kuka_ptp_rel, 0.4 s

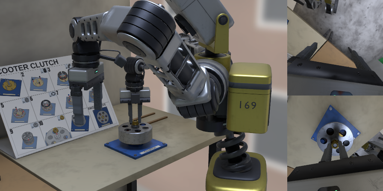R joints 95 63 -103 128 -93 83 134, 343 -230 110, 0 0 -100, -94 -35 0, 21. L joints -14 129 34 123 -50 82 -133, 319 248 297, 0 0 -100, 0 100 0, 110. Torso joints 434. Base. Camera -76 1138 618, 26 -92 -28, -96 -27 -1

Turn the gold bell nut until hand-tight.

R: PTP_REL {A1 -0.32, A2 0.15, A3 0.79, A4 0.17, A5 0.22, A6 0.56, A7 12.25}
R: GRIP(0.2)
L: PTP_REL {A1 0.16, A2 0.08, A3 0.13, A4 -0.25, A5 0.26, A6 0.29, A7 -0.12}
SET_torso({t1 -2.1})
